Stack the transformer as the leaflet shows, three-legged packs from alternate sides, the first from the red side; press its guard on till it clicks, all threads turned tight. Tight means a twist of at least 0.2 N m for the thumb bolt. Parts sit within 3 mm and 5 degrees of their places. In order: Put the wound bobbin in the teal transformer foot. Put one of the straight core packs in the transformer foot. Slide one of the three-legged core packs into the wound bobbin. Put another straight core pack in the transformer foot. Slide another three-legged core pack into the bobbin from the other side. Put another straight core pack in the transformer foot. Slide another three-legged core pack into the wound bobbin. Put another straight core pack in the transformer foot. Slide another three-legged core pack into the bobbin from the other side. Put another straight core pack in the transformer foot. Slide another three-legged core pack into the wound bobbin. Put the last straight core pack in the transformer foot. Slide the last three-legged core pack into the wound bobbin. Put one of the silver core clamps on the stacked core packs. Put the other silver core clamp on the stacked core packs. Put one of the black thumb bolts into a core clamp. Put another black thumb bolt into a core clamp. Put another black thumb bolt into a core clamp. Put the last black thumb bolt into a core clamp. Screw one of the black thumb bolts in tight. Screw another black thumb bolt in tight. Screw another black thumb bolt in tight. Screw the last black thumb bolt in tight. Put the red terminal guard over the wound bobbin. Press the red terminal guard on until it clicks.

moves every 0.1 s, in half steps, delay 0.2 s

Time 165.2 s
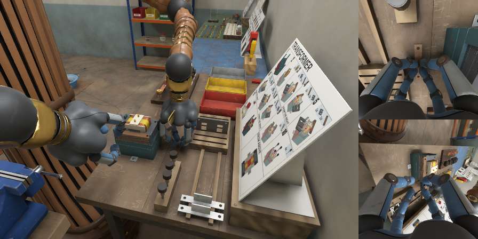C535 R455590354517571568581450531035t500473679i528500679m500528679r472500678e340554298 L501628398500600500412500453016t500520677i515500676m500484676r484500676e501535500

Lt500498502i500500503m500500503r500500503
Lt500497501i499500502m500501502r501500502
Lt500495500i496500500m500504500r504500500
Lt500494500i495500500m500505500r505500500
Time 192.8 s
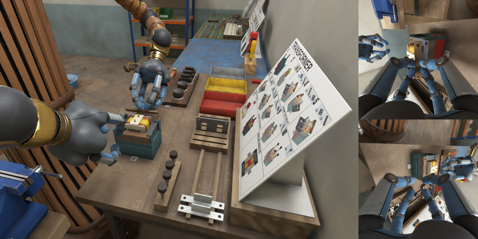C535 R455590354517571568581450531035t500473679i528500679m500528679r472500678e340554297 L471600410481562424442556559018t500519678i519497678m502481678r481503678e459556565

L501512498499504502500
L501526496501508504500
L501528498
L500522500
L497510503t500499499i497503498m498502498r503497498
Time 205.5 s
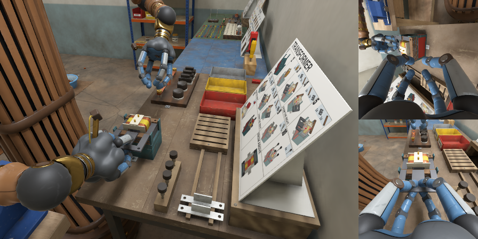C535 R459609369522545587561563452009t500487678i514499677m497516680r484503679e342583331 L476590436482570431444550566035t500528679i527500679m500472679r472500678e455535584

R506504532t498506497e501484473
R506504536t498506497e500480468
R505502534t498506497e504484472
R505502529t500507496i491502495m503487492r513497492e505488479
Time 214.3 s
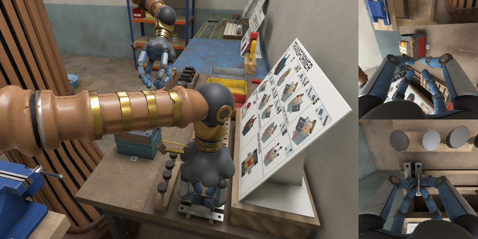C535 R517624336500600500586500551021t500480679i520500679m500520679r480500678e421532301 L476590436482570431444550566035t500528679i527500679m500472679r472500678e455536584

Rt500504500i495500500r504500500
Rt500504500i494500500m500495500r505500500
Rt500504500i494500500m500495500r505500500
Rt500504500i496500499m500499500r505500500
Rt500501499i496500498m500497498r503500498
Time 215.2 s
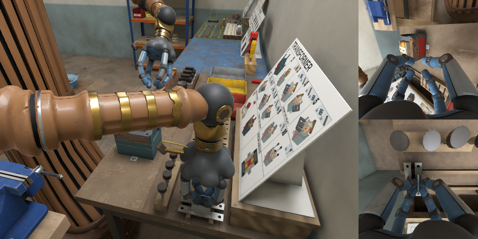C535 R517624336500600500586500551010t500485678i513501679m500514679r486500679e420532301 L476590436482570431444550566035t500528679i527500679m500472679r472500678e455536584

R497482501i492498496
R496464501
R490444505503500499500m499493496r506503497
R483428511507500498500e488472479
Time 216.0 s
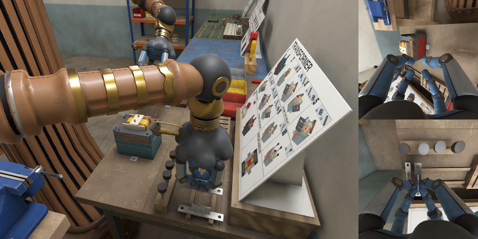C535 R514608338501600503586497551008t500486678i513501679m500513678r487499678e417526296 L476590436482570431444550566035t500528679i527500679m500472679r472500678e455535584

R469404521513500500500e483474481
R469406521513500500500i489497494e484476484
R471406524513500498500e484476484
R466408526513500498500e483474483
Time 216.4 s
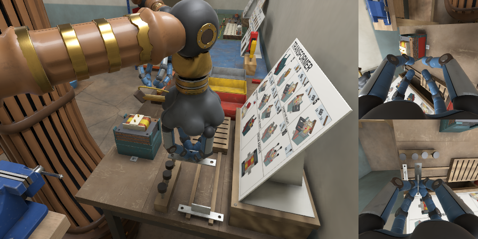C535 R507584344504599513586490551007t500486678i512501678m500513678r487499678e409519289 L476590436482570431444550566035t500528679i527500679m500472679r472500678e455535584

R457416534513498498500
R445430542513498498500
R433454553513500498500i489496494r509504495
R424478560513500498500
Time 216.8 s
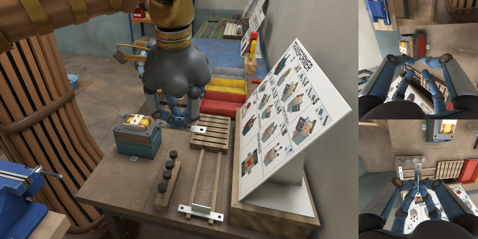C535 R500567349506598520585484550007t500486678i512501678m500513678r487499678e405515286 L476590436482570431444550566035t500528679i527500679m500472679r472500678e455535584

R423502564515500499500e455538495
R423520562515500499500
R430540556513498498500
R435556552513498498500
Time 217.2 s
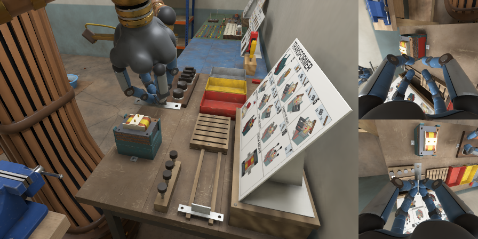C535 R485562362508595529585478548007t500486678i512501679m500513678r487499678e396520284 L476590436482570431444550566035t500528679i527500679m500472679r472500678e455536584

R442568545513500498500e439572517
R448574541513500498500e436570520
R451576538511500498500i489495494r509505495e436566524
R454572535510500497500e440558526
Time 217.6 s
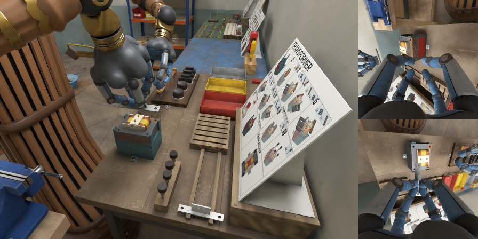C535 R471574374510592538584472546007t500486678i512501679m500513678r487499678e383535286 L476590436482570431444550566035t500528679i527500679m500472679r472500678e455535584

R469554523507500498500
R486536510
R496518501
hold
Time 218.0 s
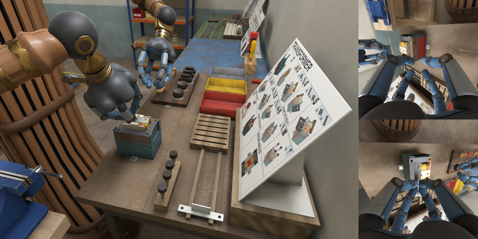C535 R462590381512588545584466543007t500486678i512500679m500513678r487499678e369548292 L475590436482570431444550566035t500528679i527500679m500472679r472500678e455535584

R497498501
R497498501m497490495r509506495
hold
hold
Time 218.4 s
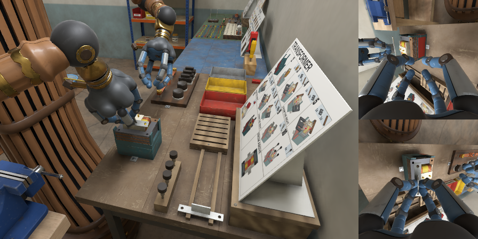C535 R462591381512588545584467543007t500486678i512500679m500513678r487499678e369549292 L476590436482570431444550566035t500528679i527500679m500472679r472500678e455535584

hold
R499514504
R500528506502500501500
R500530506
R499526502499502502500
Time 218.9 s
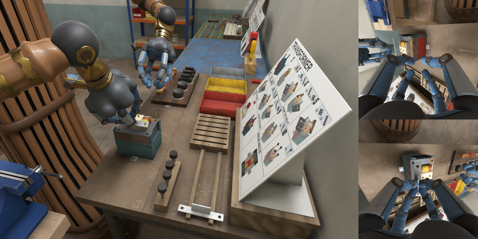C535 R462594382512588545584467543007t500486678i512500679m500513678r487500678e369550293 L476590436482570431444550566035t500528679i527500679m500472679r472500678e455535584

R497524501
R496520501
hold
R498502499t500505497i492496495m497492495r507504496
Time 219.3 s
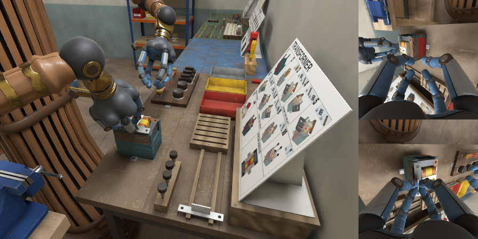C535 R462599382511588545584468543007t500486678i512500679m500513678r487500678e368552294 L476590436482570431444550566035t500528679i527500679m500472679r472500678e455535584

R501498504499498497500t500502499i497498499m499497499r502502499
R500498511t500499500i501500500m500501500r499500500
R502498513t500499500i501500500m500501500r499500500
R502500513t500498500i502500500m499502500r498501500
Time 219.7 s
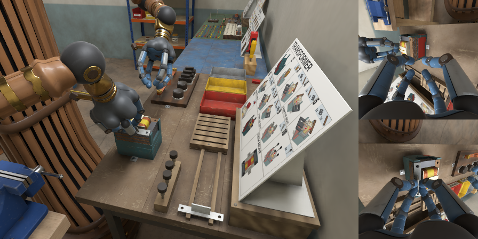C535 R462601383511589545584467543008t500486678i513501679m501514679r487499678e368553295 L476590436482570431444550566035t500528679i527500679m500472679r472500678e455535584

R499500508t500497500i502499499m499502499r497501500
Rt500496500i504499500m499503500r496502500
Ri504499500m499503500
Rt500497500m499503500r497502500
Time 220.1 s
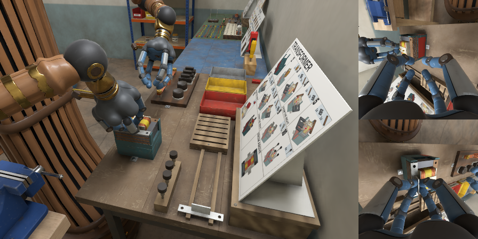C535 R463601385511589545584467544013t500484678i515501679m501516679r484498678e369553295 L476590436482570431444550566035t500528679i527500679m500472679r472500678e455535584

Rt500500499i503500500r499501500
Rt500502500m500502500
Rr501500500
Ri500500501m500499500
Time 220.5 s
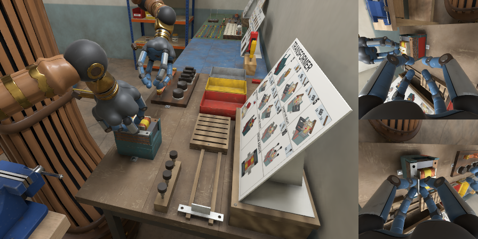C535 R463601385511589545584467544019t500480678i517500678m500518678r481500678e370553295 L476590436482570431444550566035t500528679i527500679m500472679r472500678e455535584

R497494501i499500500 L499498504
R498480499 L504494520
R501464496 L508488539
R515454480496500501500t500499500i501500500m500501500r499500500 L513482560
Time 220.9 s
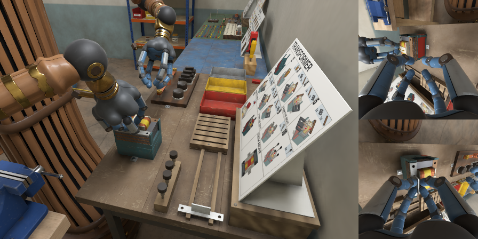C535 R463600385511589545584467543017t500482678i519500679m500518678r482500678e370553295 L476590437482570431444550566035t500528679i527500679m500472679r472500678e455535584

R535454459490500503500 L516478571
R554472443488500504500t500498501 L512482557
R565494429483500505500m500501501r499500501e562452481 L509490535
R569508422482500504500e560452485 L504496514502500501500
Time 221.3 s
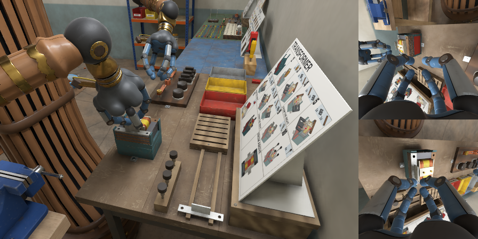C535 R468591379510591541584470545018t500482678i519500679m500519678r481500678e376548292 L479586450483570431444550565035t500528679i527500679m500472679r472500678e447530592

R569514424482500502500i501500500e558456491 L499498502
R568520426482500502500 L496498499
R565524427482500504500
R565528429480500504500
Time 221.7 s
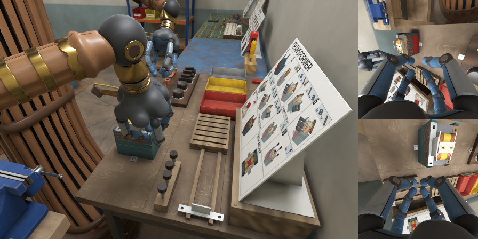C535 R484593362507596529585479548020t500480679i520500679m500520679r480500679e388537289 L480585453483571432444550566035t500528679i527500679m500472679r472500678e444527594

R565534429480500502500
R563538429480502502500e555476513
R562542431480502502500e558476516
R559546434480500502500e559484520
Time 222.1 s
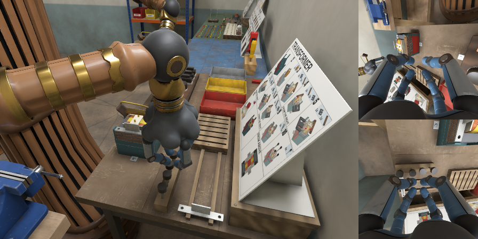C535 R501602343502599514586491551020t500480679i520500679m500520679r480500679e404530291 L480585454483571432444550566035t500528679i527500679m500472679r472500678e444527594

R555546439482500502500e555492525
R539536454485500501500e543494521
R523524470489500500500
R510512484
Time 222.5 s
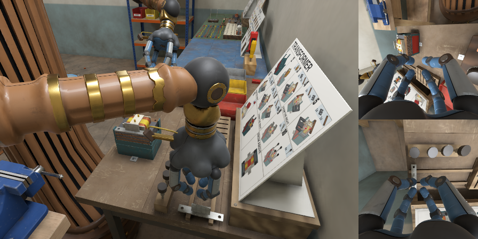C535 R513610331500600504586498551020t500480679i520500679m500520679r480500679e413528294 L480585453483571432444550566035t500528679i527500679m500472679r472500678e444527594

hold
hold
hold
hold
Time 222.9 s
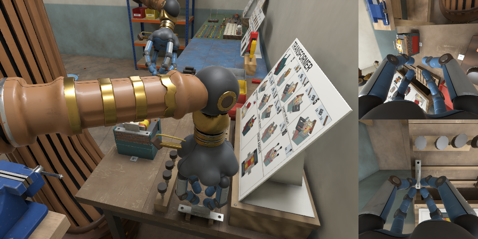C535 R515613328499600500586500552020t500480679i520500679m500520679r480500679e417527296 L480585454483571432444550566035t500528679i527500679m500472679r472500678e444527594

R498516499498502499500
R496532499
R496538499
R498536499
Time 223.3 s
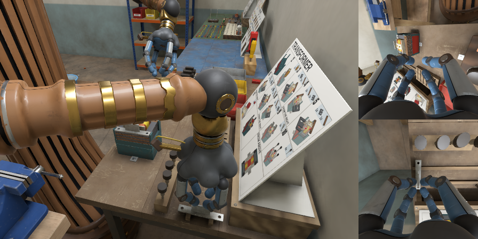C535 R515616328500600499586501551020t500480679i520500679m500520679r480500679e417529297 L480585454483571432444550566035t500528679i527500679m500472679r472500678e444527594

R498530499
R496522499
R496512499
hold
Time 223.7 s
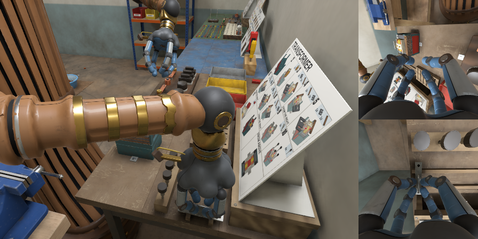C535 R515623328500600500586501551020t500480679i520500679m500520679r480500679e417533299 L480585453483571432444550566035t500528679i527500679m500472679r472500678e444527594

hold
Rt500503500i498500500m500496500r503500500
Rt500505500i496500500m500494500r506500500
R497500501t500505500
Rt500505500i495500500m500493499r506500499
Rt500505500i495500500m500498499r506500499
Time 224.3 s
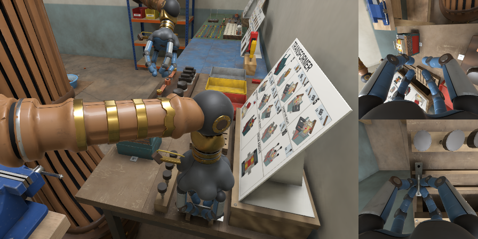C535 R515624328500600499586501551013t500484679i518500679m500517680r483500679e417533299 L480585454483571432444550566035t500528679i527500679m500472679r472500678e444527594

R498498499t500500499i495500500r501500499
Rt500503498i497499498m499495497r504500498
Rt500505496i493499495m499489494r508501495
Rt500509496i490499493m499486493r512501493
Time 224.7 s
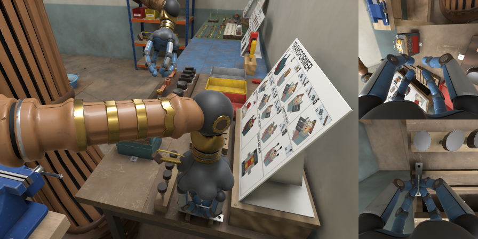C535 R515624328500600499586501551009t500486680i515501680m501515680r486500680e417533299 L480585453483571432444550566035t500528679i527500679m500472679r472500678e444527594

Rt500509496i489499494r513501493
R498494499t500508496
R498482499r512502494
R495464502i490498494e505480493
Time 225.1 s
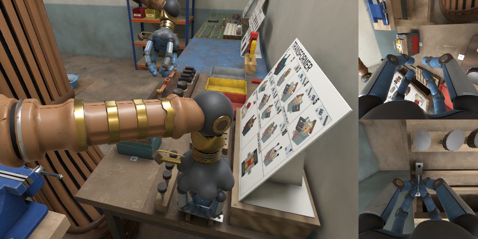C535 R515624328500600499586501551005t500488679i514501678m501512679r487499678e417533299 L480585453483571432444550566035t500528679i527500679m500472679r472500678e444527594

R490444511498500499500e504472489
R486428523496500501500e508466488
R480416533493500502500e514460490
R478408539490500503500e519456494
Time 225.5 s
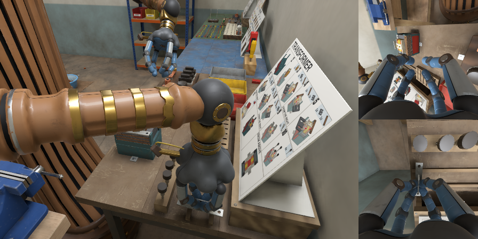C535 R514615330500600498586501551005t500488679i514501678m501513679r488499679e416527296 L480585453483571432444550566035t500528679i527500679m500472679r472500678e444527594

R477406541490500505500e524454498
R477406543490500505500e526452498
R477406543490500505500e529452502
R477404543490500505500e533452507
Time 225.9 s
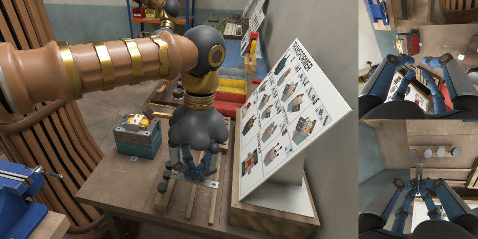C535 R510598337499600492586505551005t500488679i514501678m501512679r488499679e418520294 L480585454483571432444550566035t500528679i527500679m500472679r472500678e444527594

R476406545490500505500i490497494m497488493r511503493e533452509
R473410548490500505500e538444513
R467420558490500505500e543416515
R462434572490500505500e550382522
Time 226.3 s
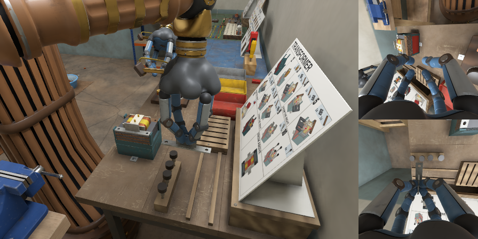C535 R504575347497598483586512550005t500488679i514501678m501512679r488499679e425506295 L480585453483571432444550566035t500528679i527500679m500472679r472500678e444527594

R455452582490500505500e554376534 Le505502498
R450468589490500505500e554412544
R449486590490500505500e556432553
R449502590492500506500e561456563
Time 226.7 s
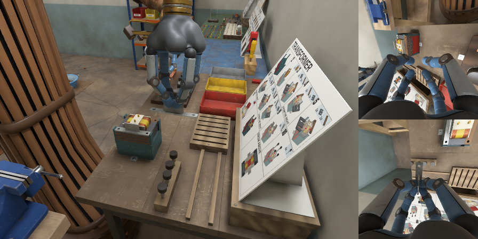C535 R495562363495596474586518548005t500488679i514501678m501512679r488499678e436482301 L480585454482571432444550566035t500528679i527500679m500472679r472500678e444527594

R449518590492500506500e559490563
R450530589490500503500
R453542581490500503500e560506576
R454552577492500504500e558496582
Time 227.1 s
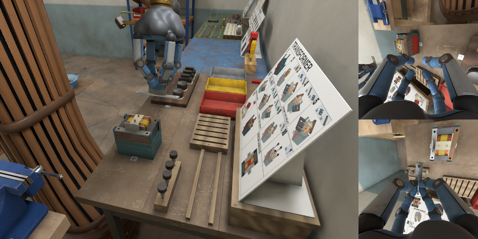C535 R486563381492594467585523547005t500488679i514501678m501512679r488499678e445477312 L480585454483571432444550566035t500528679i527500679m500472679r472500678e444527594

R456562572490500503500i490496495m497489494r511504494e555518580
R460568567490500503500e549542578
R463570563492500504500
R466566556493500502500
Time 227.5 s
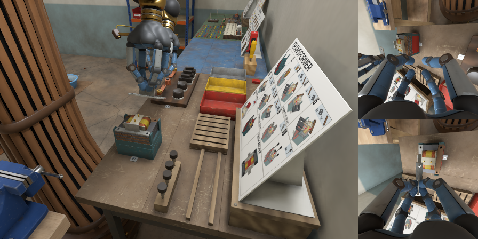C535 R476575398491591460584529545005t500488679i514501678m501512679r488499678e458479330 L480585454482571432444550566035t500528679i527500679m500472679r472500678e444527594

R477552536496500501500
R488536517
R492518504
hold
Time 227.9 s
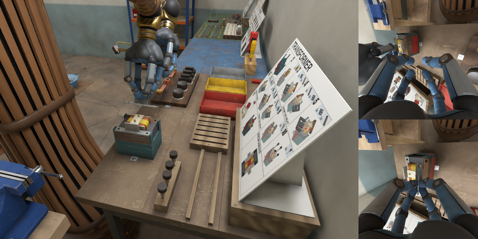C535 R469589409489588454584533543005t500488679i514501678m501512679r488499679e466490345 L480585454482571432444550566035t500528679i527500679m500472679r472500678e444527594

hold
Rt500508495i490495494m496489494r512505493
hold
hold
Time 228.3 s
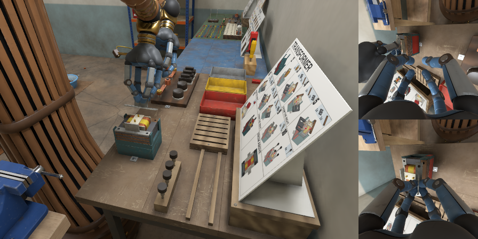C535 R469592410489588454584533543005t500488679i514501678m501512679r488499679e466492346 L480585453483571432444550566035t500528679i527500679m500472679r472500678e444527594

hold
hold
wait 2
R499498497
hold
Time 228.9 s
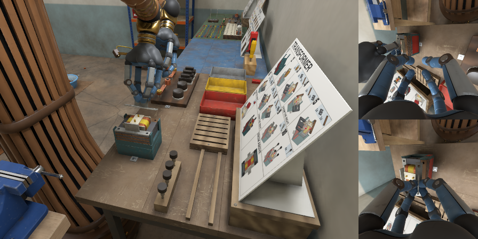C535 R469592410489588454584533543005t500488678i513500678m501512679r488499679e466492345 L480585454483571432444550566035t500528679i527500679m500472679r472500678e444527594

hold
R496498499
hold
R496500499
R497514497499498502500m495489494e502504505
R498528495499496502500e502510505
R498528495
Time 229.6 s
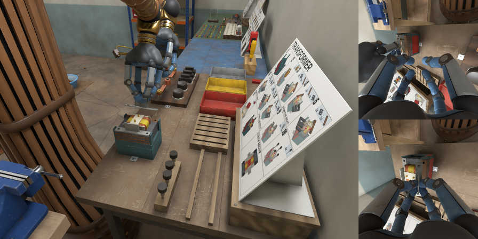C535 R469592410489588454584533543005t500488678i513500678m501512679r488499679e466493346 L480585454483571432444550566035t500528679i527500679m500472679r472500678e444527594

R498524495500498500500
R497522497
R496520499502500501500
hold
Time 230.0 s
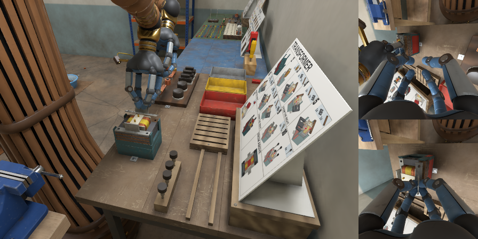C535 R469598409489588454583534545005t500488678i513501678m501512679r488499679e466495346 L480585454483571432444550566035t500528679i527500679m500472679r472500678e444527594

R498502499t500506497i493496496m496492496r509504495
R497498497t500502499i498499499m499497499r503501499
R496498494499502497500t500499500i501500500m500501500r499500500
R495498490499504497500t500499500i501500500m500501500r499500500
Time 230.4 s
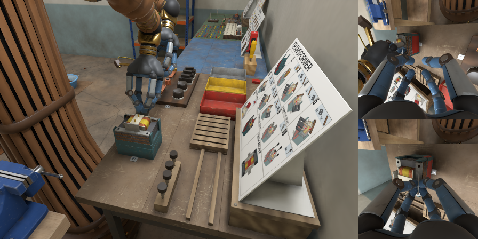C535 R469601409488588454582534545006t500487678i514501678m501513679r487499679e466497346 L480585454483571432444550566035t500528679i527500679m500472679r472500678e444528594

R494498487t500498499i502500499m499502499r498501499
R494498487t500498499m499503499r498501499
R496500488t500495500i505499500m499506500r494501500
Rt500495500i506499501m498506500r494501500
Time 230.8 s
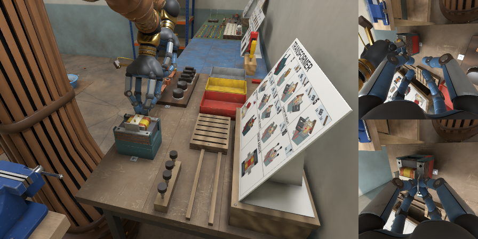C535 R468601407489588454584534543010t500485679i515501678m502514679r486499679e465497345 L480585454483571432444550566035t500528679i527500679m500472679r472500678e444528594

Rt500496500i506498501m497505500r494501500
Rt500499500i502499501m499502500r497500500
Ri499500500r500500501
Ri498500500m500499500
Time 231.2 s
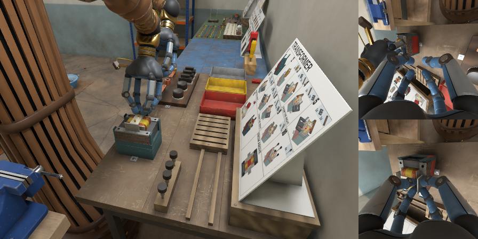C535 R468601406489588454584534544021t500480678i521500678m500520679r480500678e465497343 L480585454483571432444550566035t500528679i527500679m500472679r472500678e444528594

Rm500499500
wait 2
R496480501
R497458501t500497500i503500500m500503500r497500499e500474494
R502432494507500498500t500495500i505500500m500504500r496500499e491452471
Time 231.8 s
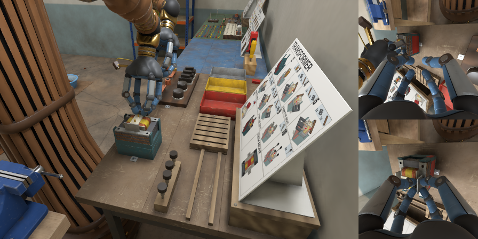C535 R468601406488588454584534543021t500480679i520500679m500520679r480500679e465497343 L480585454483571432444550566035t500528679i527500679m500472679r472500678e444528594

R507420481514500496500t500496500r496500500e478446448
R526444450518502496500e457460415
R545480418523502495500e437480389
R557500403525500494500e424496385
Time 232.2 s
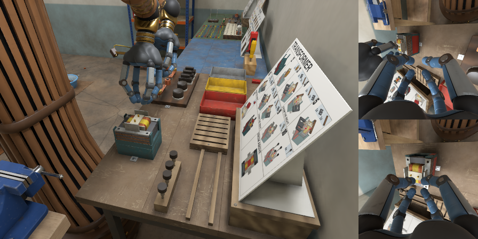C535 R470586404491591460584529546029t500475679i524500679m500524679r476500678e460486331 L480585454483571431444550566035t500528679i527500679m500472679r472500678e444527594

R557508403524500491500e422502397
R553518408524500491500e420516407
R551530414526500492500e421528417 Le503500497
R544548422526500492500e424544431
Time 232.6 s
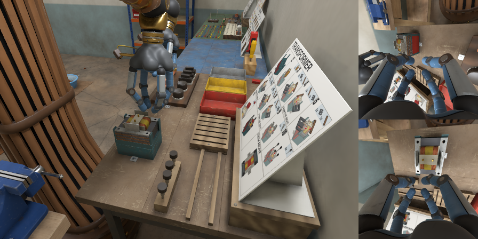C535 R483587384494597478585516550029t500475679i525500679m500524679r476500679e442486308 L480585453483571432444550566035t500528679i527500679m500472679r472500678e444527594

R539558431523500493500e436552448
R526550450517500493500e454544467
R516534467510500495500
R506516487505500498500
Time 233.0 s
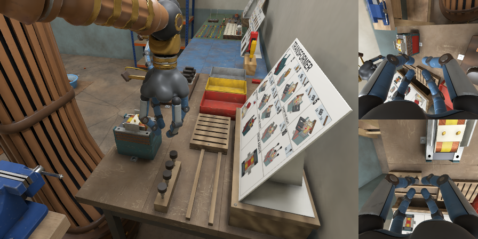C535 R493598368498600496586504551029t500475679i525500679m500524679r476500679e428495296 L480585454483571432444550566035t500528679i527500679m500472679r472500678e444528594

R499504497
hold
hold
hold
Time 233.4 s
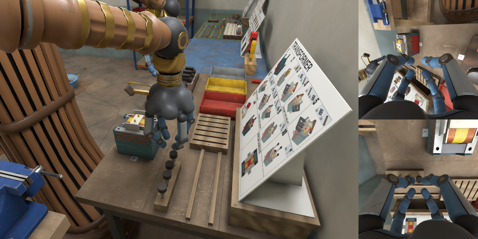C535 R495601366499600500586501551029t500475679i525500679m500524679r476500679e427497295 L480585454483571432444550566035t500528679i527500679m500472679r472500678e444527594

R502520501
R506538502
R504544501
R502540501501500498500
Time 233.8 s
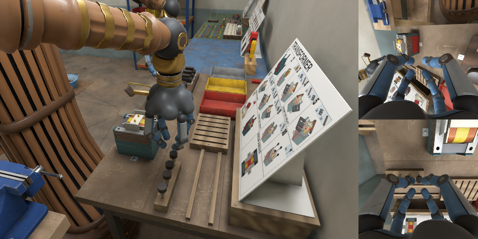C535 R495603366500600500586501551029t500475679i525500679m500524679r476500679e427499295 L480585454483571432444550566035t500528679i527500679m500472679r472500678e444527594

R500534500e507518509
R498526499
R498514499
hold
